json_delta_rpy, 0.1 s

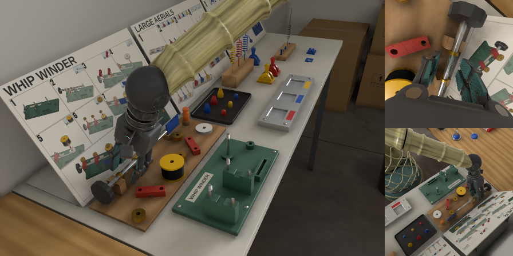R 956 177 49, 37 -2 -93, 93 -6 37, 46. Camera 557 653 537, 36 -75 -55, -91 -40 -5

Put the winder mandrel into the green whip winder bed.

{"arm": {"position": {"x": 0.2, "y": -0.1, "z": -0.4}, "grip": 0.05}}
